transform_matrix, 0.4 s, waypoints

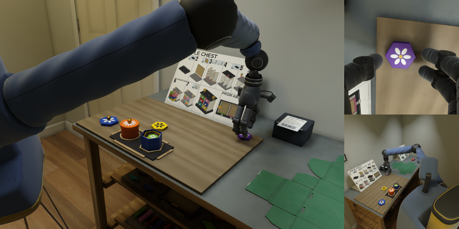R 909 -115 57, 0 1 -100, -86 -51 -1, 56, tips 0 -40 177, 15 38 178, -15 38 178. Base. Camera 300 -876 545, 33 84 -42, 93 -36 2
matrix: 0.511 -0.859 0.004 0.909 -0.859 -0.511 0.013 -0.115 -0.009 -0.010 -1.000 0.057; gripper: 0.056; thumb: 0.000 -0.040 0.177; index: 0.015 0.038 0.178; middle: -0.015 0.038 0.178
base: 0.000 0.000 0.000

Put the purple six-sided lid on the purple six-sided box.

matrix: 0.091 -0.996 0.002 0.909 -0.996 -0.091 0.012 -0.114 -0.012 -0.003 -1.000 0.055
